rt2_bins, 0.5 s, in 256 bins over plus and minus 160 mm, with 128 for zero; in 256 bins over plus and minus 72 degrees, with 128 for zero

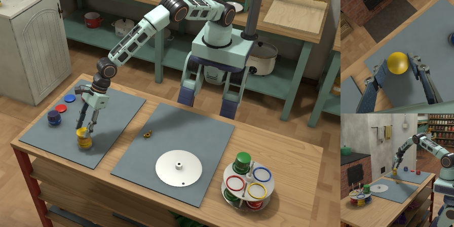R 734 -329 905, 46 -21 -86, -42 -91 0, 53. Base. Camera 1588 405 1999, -68 -28 -68, -40 91 3

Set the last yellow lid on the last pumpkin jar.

0 128 129 115 128 128 128 139 128 128 128
